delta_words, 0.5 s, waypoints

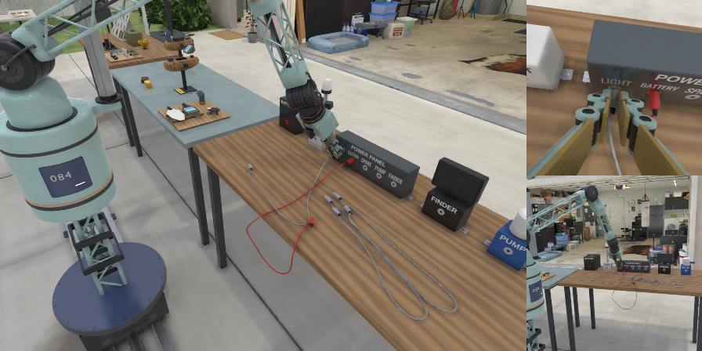R 288 677 1138, 48 82 31, 55 0 -83, 11. Base. Camera 742, 0 57 82, 100 0 0

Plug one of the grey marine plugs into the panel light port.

R right 11 away 7 tipaway 1 tipright 1 close 11 B500500500
